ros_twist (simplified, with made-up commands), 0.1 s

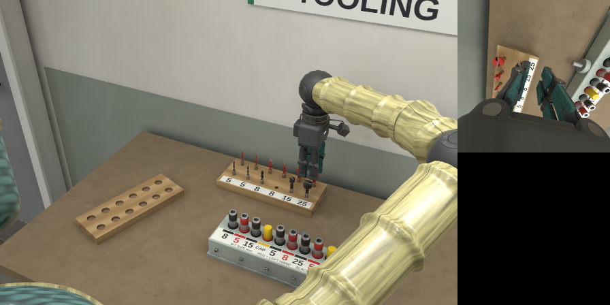R 803 -500 152, -1 0 -100, -86 52 1, 24. Base. Camera -268 -241 942, 83 -4 -56, -5 -100 -2

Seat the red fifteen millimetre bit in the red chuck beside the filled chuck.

twist: {linear: {x: 0.226, y: 0.046, z: -0.045}, angular: {x: 0.00, y: 0.00, z: 0.00}}
gripper: {position: 0.025}
cmd_vel: {linear: {x: 0.000, y: 0.000}, angular: {z: 0.00}}
